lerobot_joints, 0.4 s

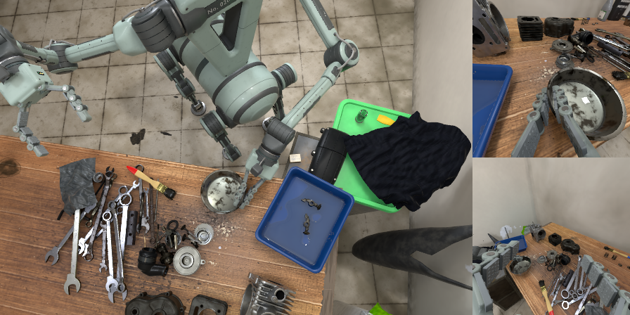R joints 121 130 -58 123 -68 77 12, 297 -522 1095, 94 2 -34, -7 -97 -25, 116. L joints 62 5 -72 88 -124 47 24, 564 -281 758, 28 -78 -56, -83 -49 27, 8. Torso joints 233. Camera 725 -317 1681, -29 11 -95, 57 82 -8
{"right_j1.pos": 121.1, "right_j2.pos": 130.5, "right_j3.pos": -58.2, "right_j4.pos": 123.0, "right_j5.pos": -68.0, "right_j6.pos": 77.2, "right_j7.pos": 11.8, "right_grip.pos": 100, "left_j1.pos": 61.9, "left_j2.pos": 5.2, "left_j3.pos": -71.8, "left_j4.pos": 87.5, "left_j5.pos": -123.9, "left_j6.pos": 46.5, "left_j7.pos": 24.0, "left_grip.pos": 7, "t1.pos": 232.8}

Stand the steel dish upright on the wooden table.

{"right_j1.pos": 121.1, "right_j2.pos": 130.5, "right_j3.pos": -58.2, "right_j4.pos": 123.1, "right_j5.pos": -68.0, "right_j6.pos": 77.2, "right_j7.pos": 11.8, "right_grip.pos": 100, "left_j1.pos": 61.9, "left_j2.pos": 5.3, "left_j3.pos": -71.7, "left_j4.pos": 87.5, "left_j5.pos": -123.7, "left_j6.pos": 46.5, "left_j7.pos": 24.0, "left_grip.pos": 28, "t1.pos": 232.9}
